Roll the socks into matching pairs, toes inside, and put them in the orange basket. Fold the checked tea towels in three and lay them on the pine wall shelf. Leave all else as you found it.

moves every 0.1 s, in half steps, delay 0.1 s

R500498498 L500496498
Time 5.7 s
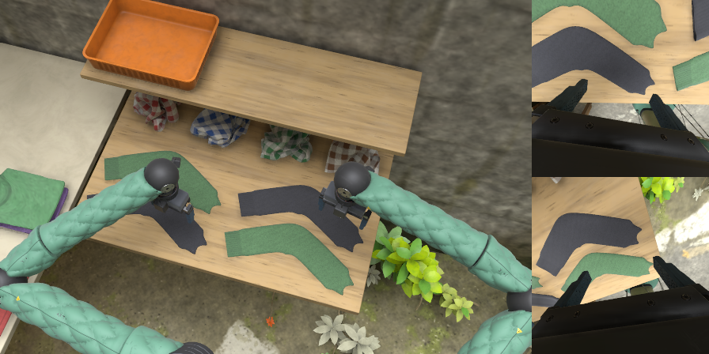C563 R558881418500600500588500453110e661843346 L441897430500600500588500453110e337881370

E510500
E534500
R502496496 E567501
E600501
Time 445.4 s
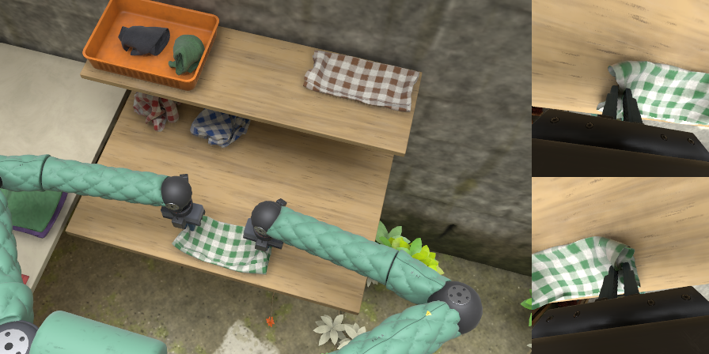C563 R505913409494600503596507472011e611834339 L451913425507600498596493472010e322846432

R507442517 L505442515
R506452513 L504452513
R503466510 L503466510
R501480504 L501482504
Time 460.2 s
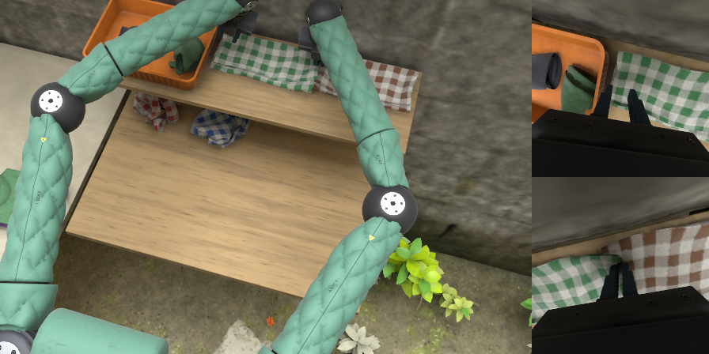C563 R544835513504599513596499472008e572797382 L482820523480596520593525474028e389784438

R489426478e480476508
R489432478e478478509
R492456486e476492516
hold
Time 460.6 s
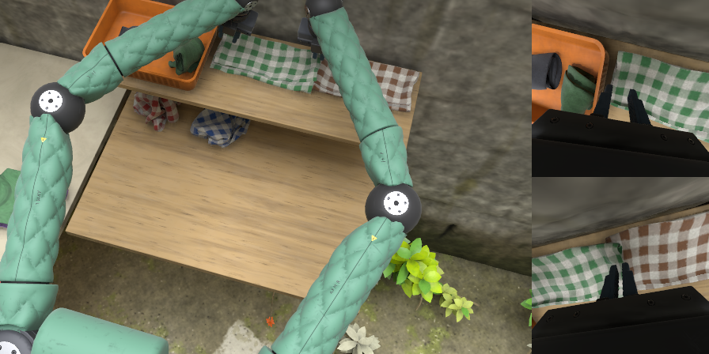C563 R542822509503599514596500472008e572790379 L482820523480596520593525474028e388784438

R498498499
R498498499
R496496495 L496496495
R490490476502496499500 L491484478501500498500
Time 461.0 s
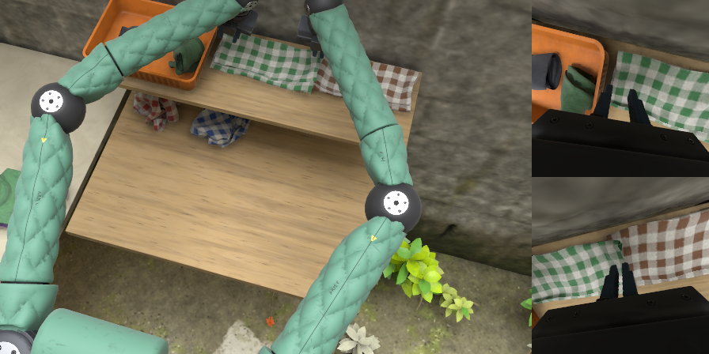C563 R542821509503599513596500472008e572790379 L482821524480596520593525474028e389784438

R484482455502492501500 L485474458503500495500
R478478427503486503500 L478468434502500493500
R471478413503480503500e548510460 L475468418502502493500e450494501
R471482406506478505500e551510455 L471472413502502493500e446492500
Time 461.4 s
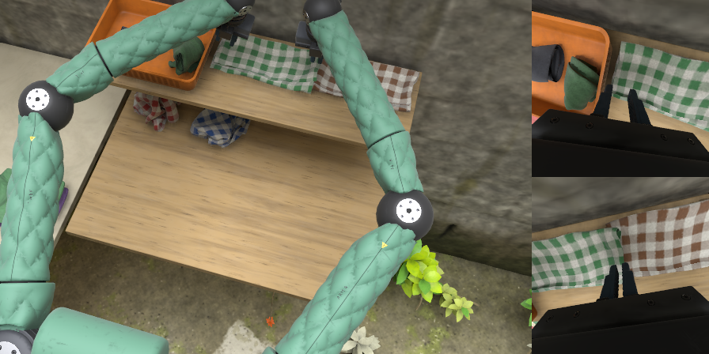C563 R540819503502599515597501476008e579790373 L480817518482596521594523475028e380782438

R470486409504478505500e545514457 L474478414500500492500e448500499
R471492413504478505500e542520460 L473488418500500492500e450510501
R470496417503478503500e537520464 L474492422500502492500e452510500
R472496421504478505500e534520467 L475496426500502492500e456510499
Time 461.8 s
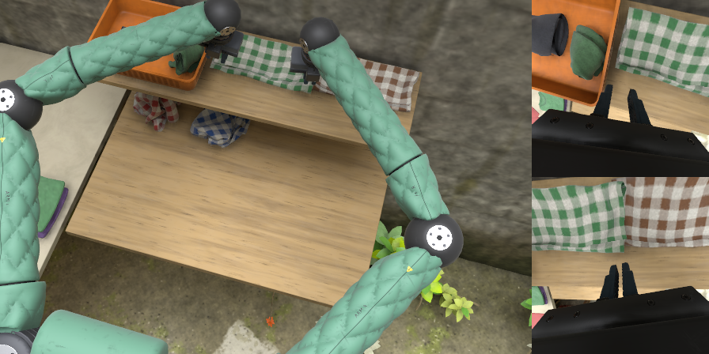C563 R535816483497598519600504491008e592790360 L475812500488596523595518474028e364779437

R470498423504478505500e532522467 L475498426501500491500
R470504421506476506500e536532462 L472508423502500493500
R468510422509472510500e538536459 L466518423504502493500
R470520423512472511500e538540455 L460534422505502490500
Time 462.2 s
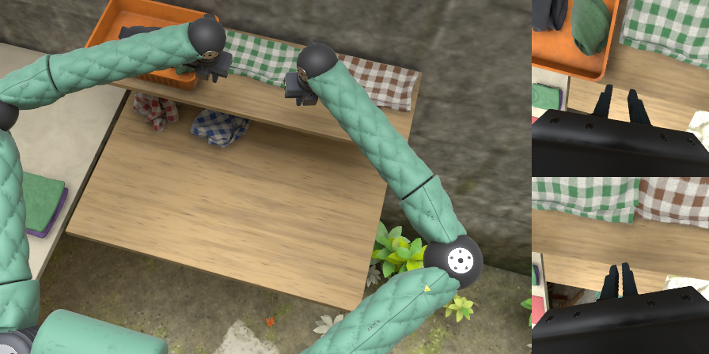C563 R529816465490597523599507510008e601794350 L470813482494596526596513474028e352779435

R469528426512472511500 L456550424505500490500
R470538428512472511500 L451566429503500491500
R471542433514472510500 L454572437504502493500
R475544445514472510500 L458578450506502492500
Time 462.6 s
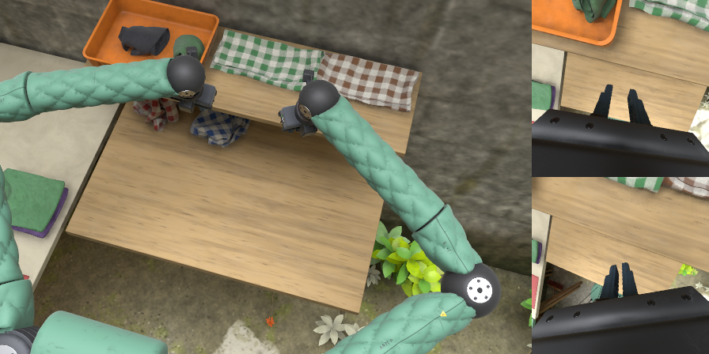C563 R523822450478593528594513530008e610802338 L461823467500595530596508473028e336785433

R478544456511474509503 L464576465506502492503e453548496
R483544472511478509500 L471574482504500493500e463542497
R487546483513482509508 L480572496505500494509
R487546491515484508500e511540482 L484572503505500496500
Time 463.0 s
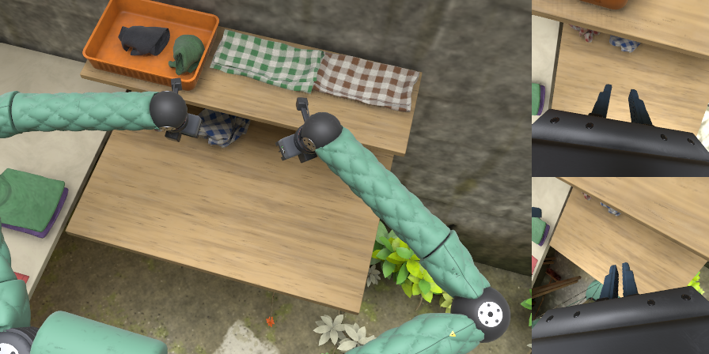C563 R519831440467589532586515548011e616811329 L454839459506594534596504473031e325794431

R486546494514486506506e507532488 L485574507507500496505
R484546495514488506500 L486574508507500496500
R480550496514490506505 L486578510507502496505
R479552498514490506500 L491580517507502496500e493544504
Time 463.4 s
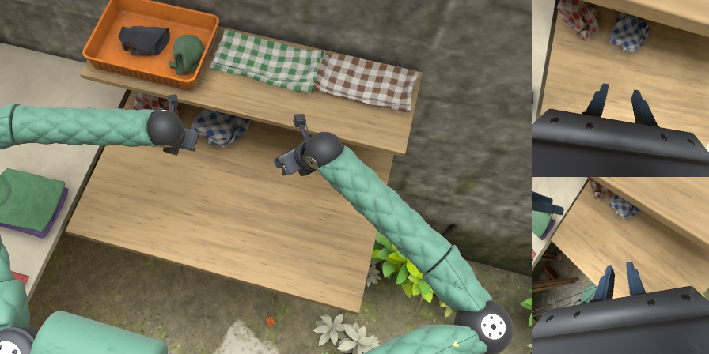C563 R516842439459583537580513558022e619818324 L452855461509592538596502473042e321803431

R477556501512490507505 L492584521507500496505
R475558501514490506500 L496588528507500496500
R473562502514488506505 L498594534507500496505
R474562504514488506500 L501592544507500496500e511552509
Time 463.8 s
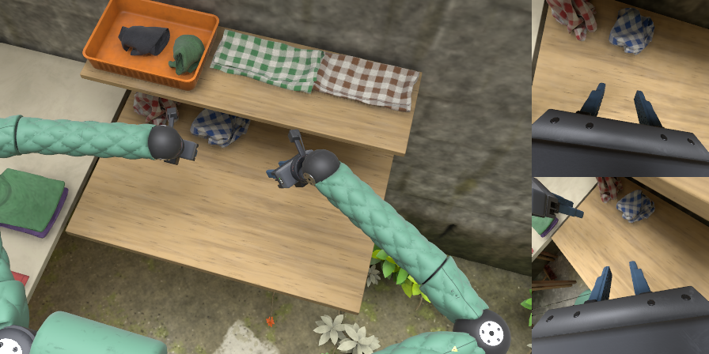C563 R512854439452577542575511565032e620826321 L450873465511590543596501472052e318812432

R474562504514490506503e497526505 L503590549507500496503e516548510
R478550503512492505500e494538508 L505574544507500496500e516542512
R482536501509494503500e493540511 L504556534
R489516499 L503524518504500499500
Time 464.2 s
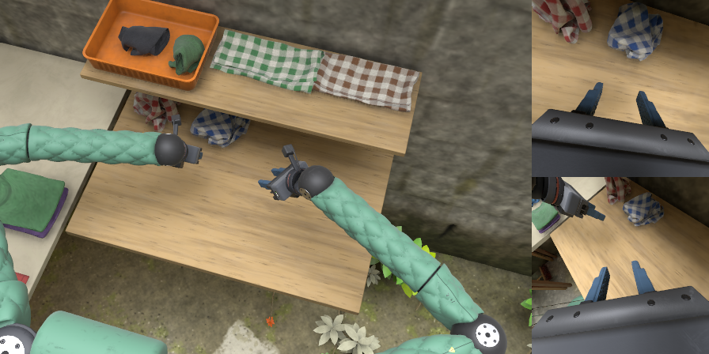C563 R507867440446571545569507572040e620833320 L451893475514587547596500472060e320822433

hold
L498496499
hold
hold
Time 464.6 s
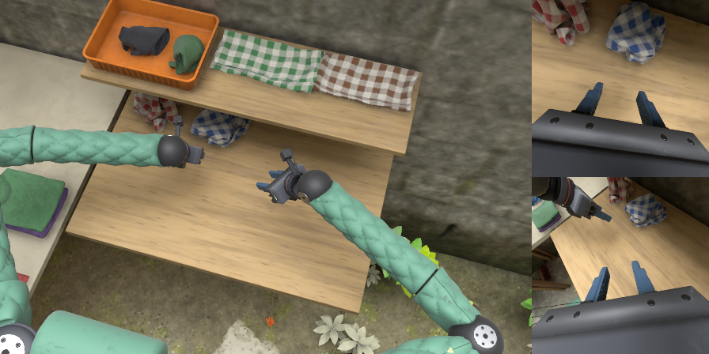C563 R506870440445570546568506573040e620835320 L452896478514586548596500472060e321824433

hold
R498498501 L500498500
R498498501 L501500502
R498498501
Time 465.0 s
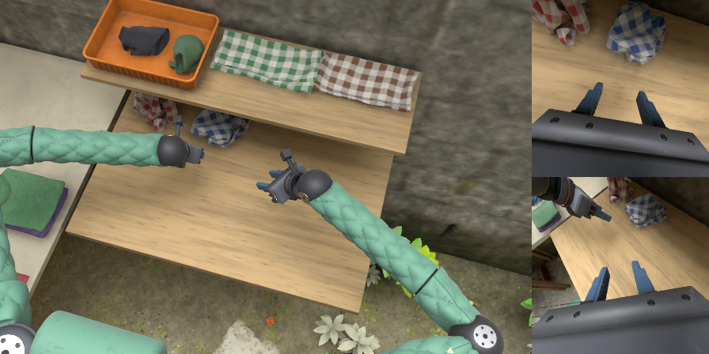C563 R506870441445570546568506573040e619835320 L452896478514586548596500472060e321824433

L500498500
hold
hold
L506504505502500499500
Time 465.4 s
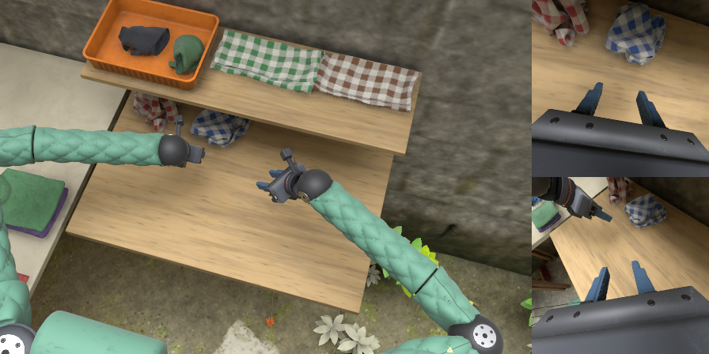C563 R506870441445570546568506573040e619835321 L452896478514586548596500472060e321824434

L516512512504500499504
L528522523504500499500
L536528529506502498507
L537532533508502498500e547524517
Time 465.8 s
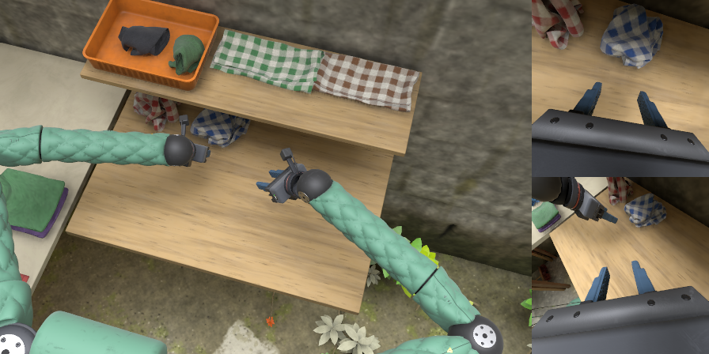C563 R506870441445570546569506573040e619835321 L455899481514586550596500472064e325826435

L533534534508500498500e549524516
L529534535508500498500e544528514
L526536536508500498503e539532511
L522534537e541530511
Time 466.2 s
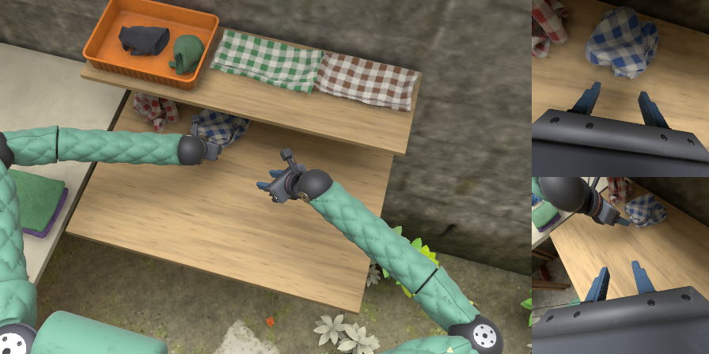C563 R506870441445570546568506573040e619836321 L463907489516583554596500472067e333830438

L520538538503500497500e538530509
L516538539e536528508
L514536538502500499500
L511530530
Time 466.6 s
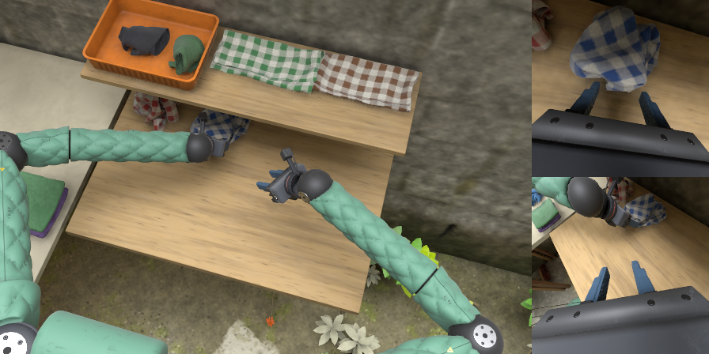C563 R506870441445570546569506573040e619836321 L468916498517581556596500472070e339835439

L506522521
L502508512
L499500502
hold
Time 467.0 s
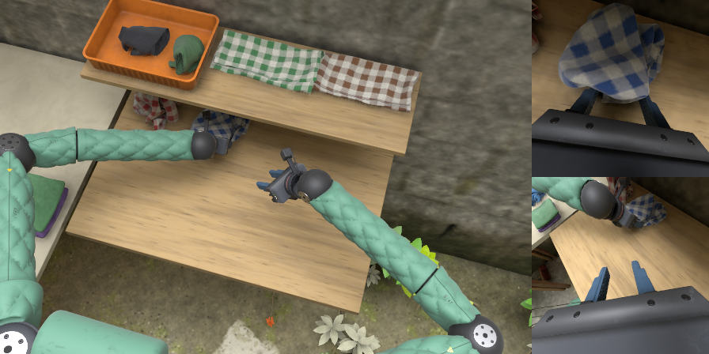C563 R506870441445570546568506573040e619836321 L470921503516581556596500472070e343838440

hold
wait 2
L499496498500500500460
L498496499500500500460
L498496499500500500460
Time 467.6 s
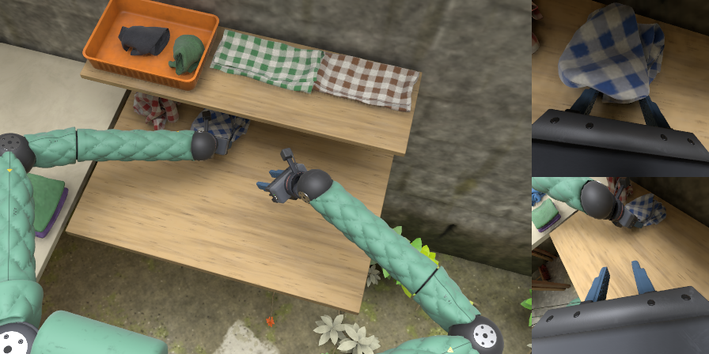C563 R506870441445570546569506573040e619836321 L470921502516581556596500472068e343838440

L498498499500500500490
L499498498500500500490
L498498499500500500490
L498496499502500499490
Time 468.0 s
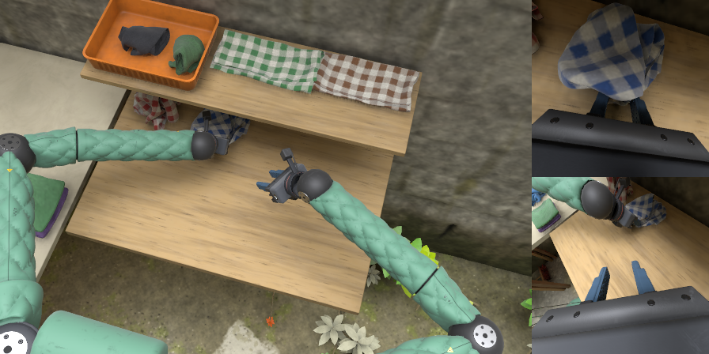C563 R506870441445570546569506573040e619836321 L470921502516581556596500472034e343839440

L498496499502500499491
L498496499499500498490
L498498499499500498490
L498498499500500500490
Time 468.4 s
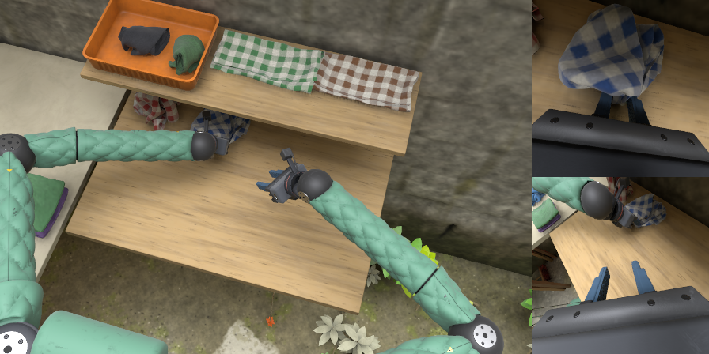C563 R506870441445570546568506573040e619836321 L470921503517581556596500472022e343839440

L499498498500500500492
L499496498500500500492
L497498497500500500494
L498498499500500500494
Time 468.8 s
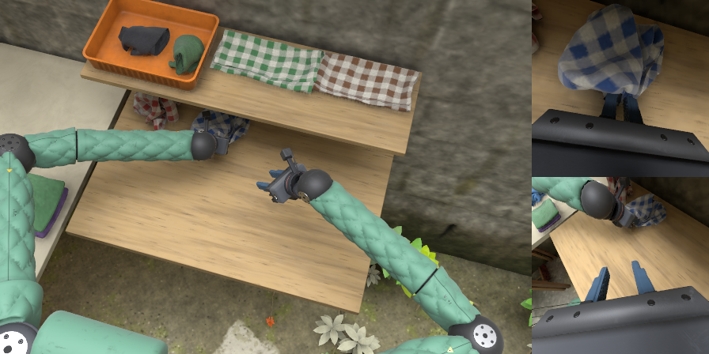C563 R506870441445570546568506573040e619836321 L470921503517581556596500472012e343839440

L498498499500500500494
hold
hold
L498496499
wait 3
R498496494501496502500 L493484485
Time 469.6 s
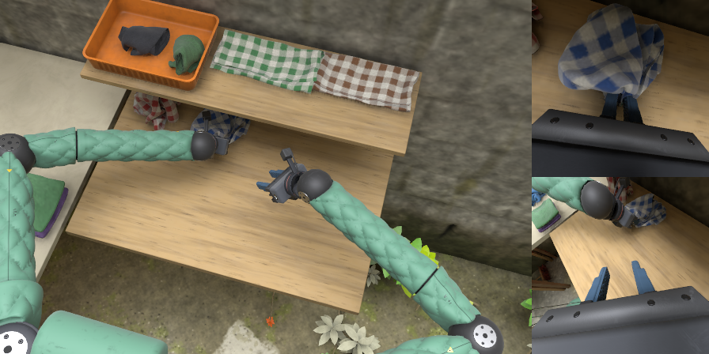C563 R506870441445570546568506573040e619836321 L470921502517581556596500472011e343839440

R499496490501494502500 L488470468e494486500
R499494484501490504500 L482456447497502503500
R499492482502488508500 L474452428493506504500
R501492483505488509500 L471456411490508507500e473476494
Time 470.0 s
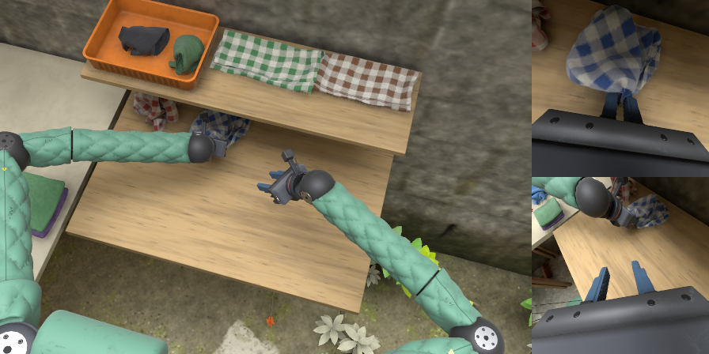C563 R506870439442569544565507576040e620836319 L468916497516581556596500471011e339835440

R504492484505488509500 L468462403486510510500e473472494
R504492484505488511500 L469466399485512513500e477474494
R502492485505488511500 L468470401485512513500e479478494
R500492487507490510500 L473464412485512513500e484472496
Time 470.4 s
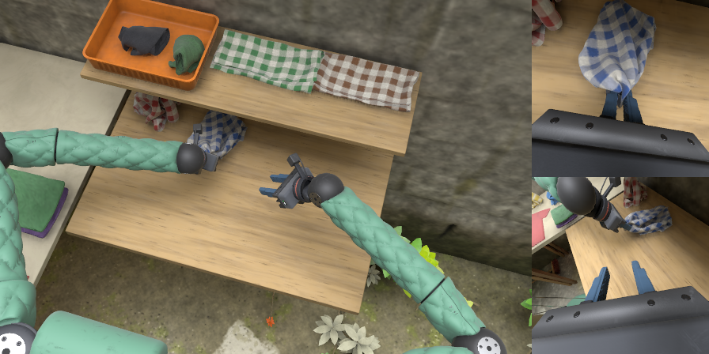C563 R507868436434563540558509581040e621839314 L462908477515586548593504464011e332829437

R500490487507490508500e501518491 L477456425485514511500e491468497
R500496485507490508500e498514499 L481448439485514511500e491468497
R500486487507492508500e498514494 L485432452486516510500e493460498
R500494485507492508500 L488424455488516510500e495460497
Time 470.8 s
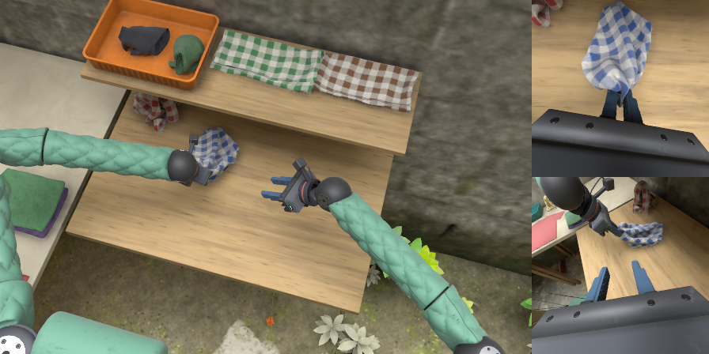C563 R508867434427557538552509585040e622841310 L458901463512591539590507456011e327822436

R500494485507492508500 L490412459488516508500e499456496
R498494486507492508500 L490402461488516508500e496450495
R498492486506492506500 L489396466488516508500
R496492489506490506500 L491394469488518510500
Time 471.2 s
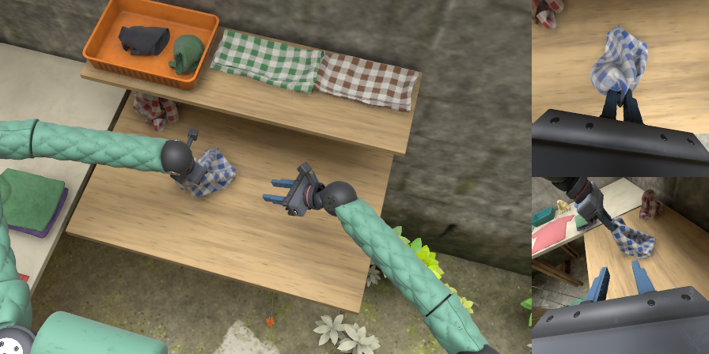C563 R509866431421550536545508589040e623844306 L455882453510595529583508444011e325811434

R496492489505490509500 L494392473488518510500
R495494489505492509500 L495394476488516510500e510452497
R495494489507494508500 L495396478488514508500e511452496
R493492490506494506500 L494398481489514505500e511456495
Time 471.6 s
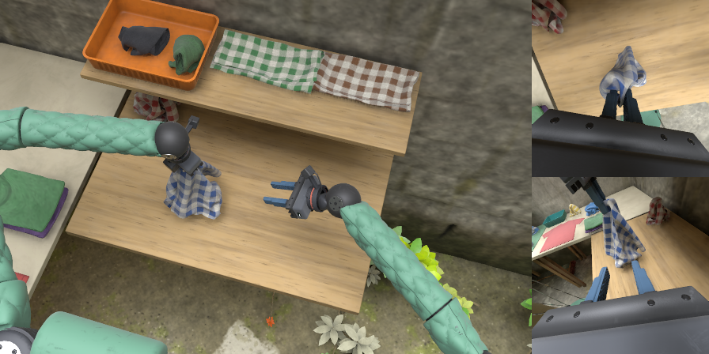C563 R508865429416544533539507592040e622848304 L454861447506598520574509434011e324801433

R493492490504494505500 L495402485493512504500e509462495
R493492490504496505500 L496402487495510504500e509462495
R493492492506498505500 L496406487494510502500
R493492492506496506500 L495400485494512502500
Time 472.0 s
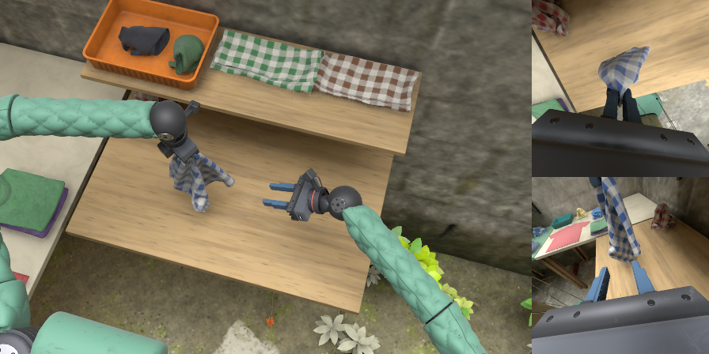C563 R508864427413539531535505593040e622850303 L454841444504599514568507427007e325791431

R493492492504496507500 L495404485495510504500
R493494492504496505500 L496402489495510504500e520462496
R494492494504496505500 L496402489494510502500e519462494
R492492494504496505500 L495402489494510502500e519464494
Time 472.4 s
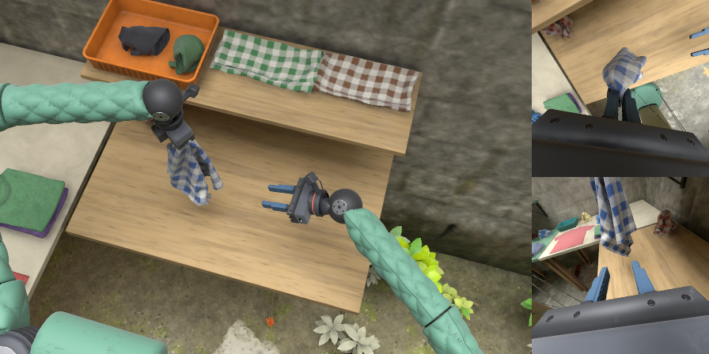C563 R507863425411534530533503594040e622852302 L453820441503600509562505422007e327783429

R489494493504498505500 L495402489495510504500e524466497
R489492493504498505500 L497398490495512504500e529464498
R492492494504496507500 L497402490494512502500e530466497
R491492497506496506500 L498402492494510502500e525448486
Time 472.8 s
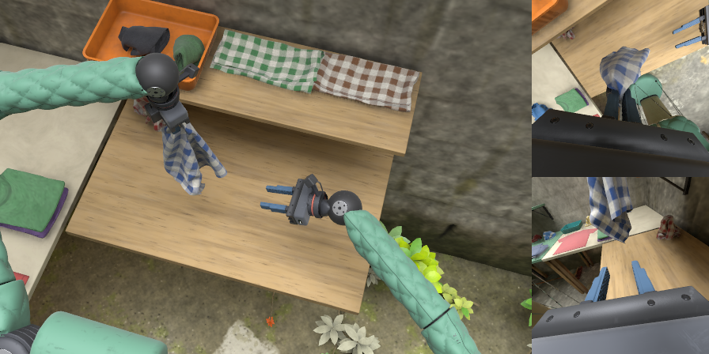C563 R505862424409530529531502595040e622854301 L453799439502600505555503417007e330774427

R488492495504496505500 L496406495494510502500e522436477
R490492495503498503500 L496418495495508504500e523446480
R493494496503498503500 L496440495496506501500e521462485
L497468497e515478493
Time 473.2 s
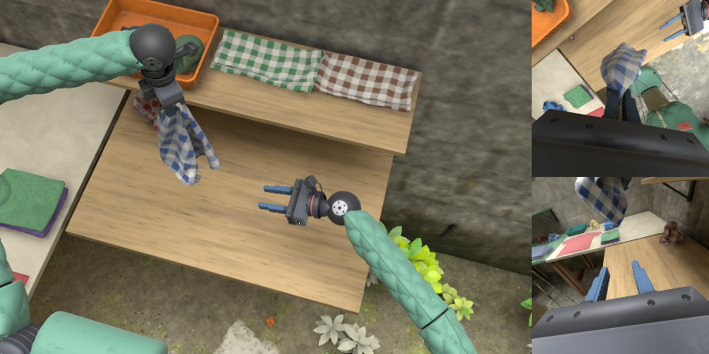C563 R504861424407525527528500596040e621857301 L453781438500600501549500413007e333762422

L496486499
hold
hold
hold
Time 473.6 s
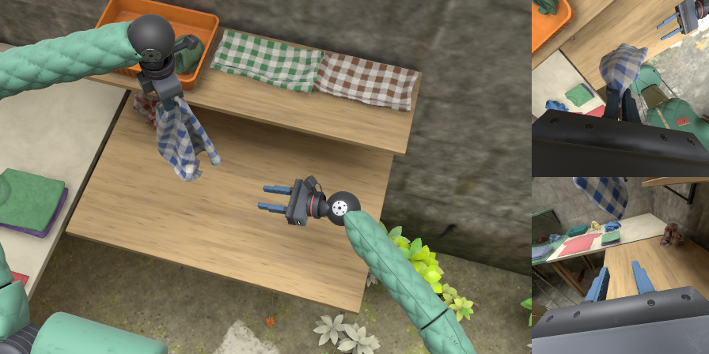C563 R504861424407524527528500596040e621858302 L453777438501600500548499412007e333758420

hold
R497496497 L496498495
R496496495
hold
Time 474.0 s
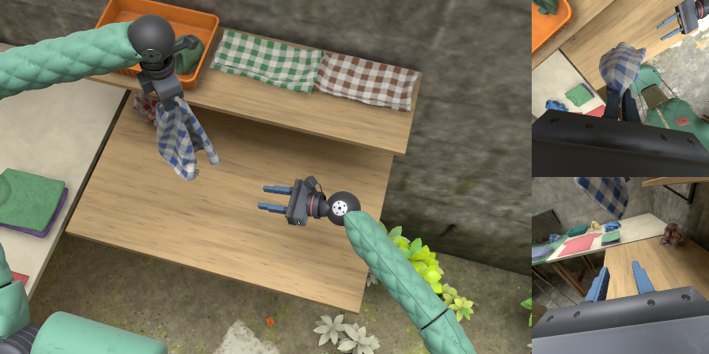C563 R504861423407524527528500596040e621858301 L453777438500600500548500412007e333758420

hold
hold
hold
L497496497
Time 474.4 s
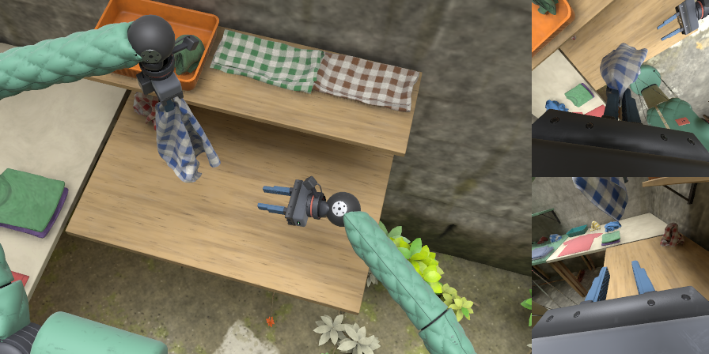C563 R504861423407524527528500596040e621858301 L453777438501600500548500412007e333758420

hold
hold
hold
hold
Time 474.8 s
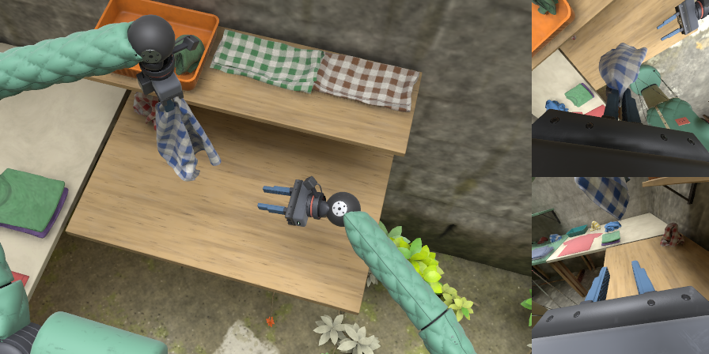C563 R504861423407524527528500596040e621858301 L453777438501600500548500412007e333758420

hold
hold
hold
hold
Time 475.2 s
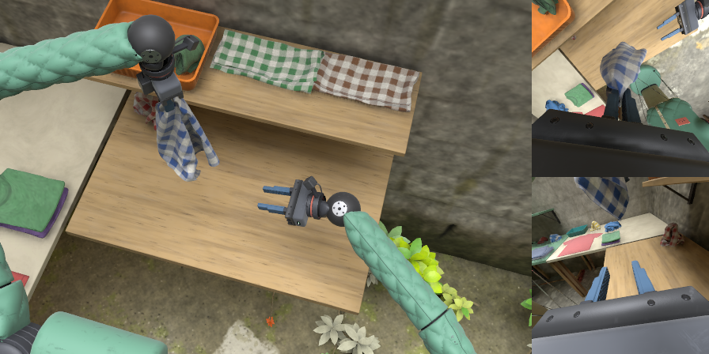C563 R504861423407524527528500596040e621858301 L453777438501600500548500412007e333758420

hold
hold
hold
hold
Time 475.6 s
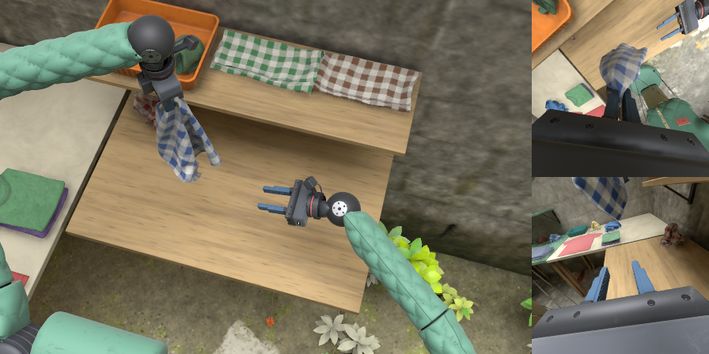C563 R504861423407524527528500596040e621858301 L453777438501600500548500412007e333758420

hold
hold
hold
hold
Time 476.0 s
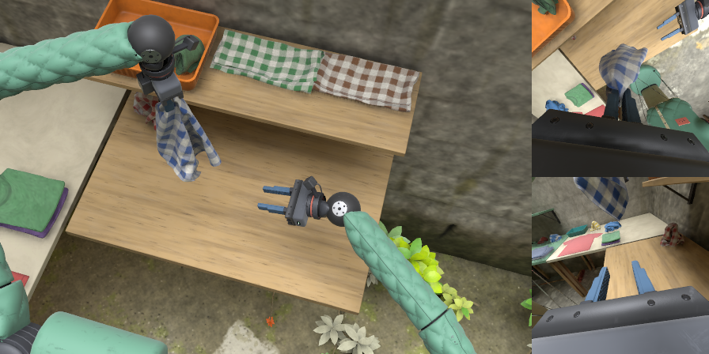C563 R504861423407524527528500596040e621858301 L453777438501600500548500412007e333758420

hold
hold
hold
hold
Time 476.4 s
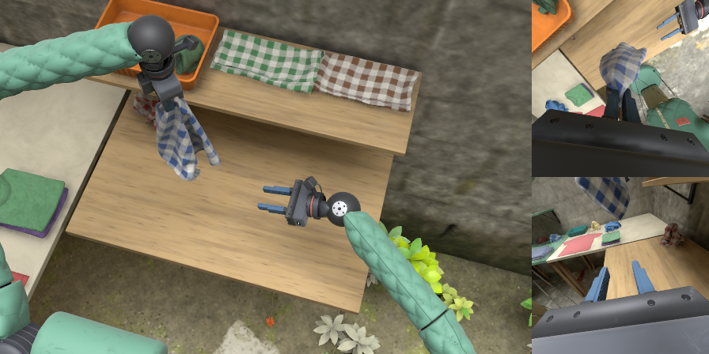C563 R504861423407524527528500596040e621858301 L453777438501600500548500412007e333758420

hold
hold
hold
hold
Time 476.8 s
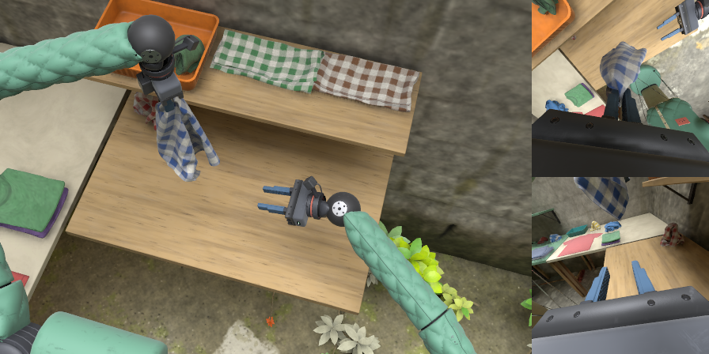C563 R504861423407524527528500596040e621858301 L453777438501600500548500412007e333758420

hold
hold
hold
hold
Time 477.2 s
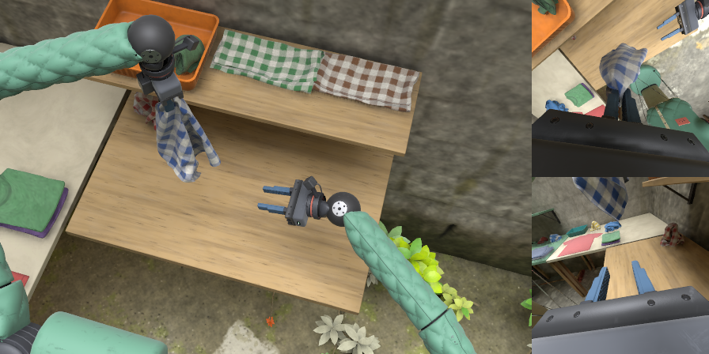C563 R504861423407524527528500596040e621858301 L453777438501600500548500412007e333758420

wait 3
Re490532507
Re485548507
Re482550510
Re481552508
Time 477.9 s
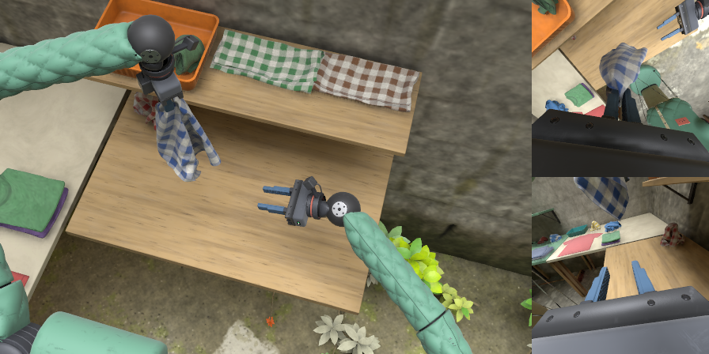C563 R504861423407524527528500596040e620862301 L453777438501600500548500412007e333758420

Re480554508
Re478556509
Re476556510
Re474558510
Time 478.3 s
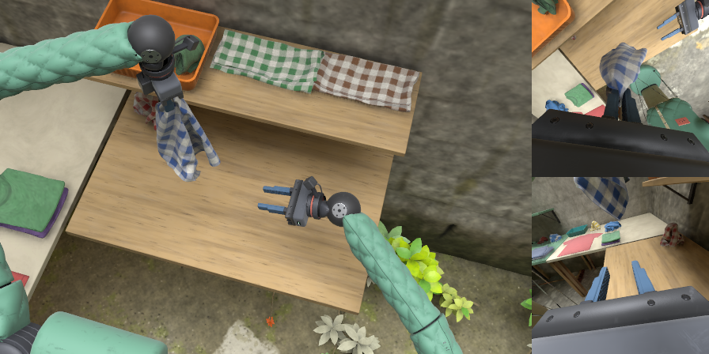C563 R504861423407524527528500596040e617871301 L453777438501600500548500412007e333758420

Re472560511
Re470560511
Re466560512
Re464560513
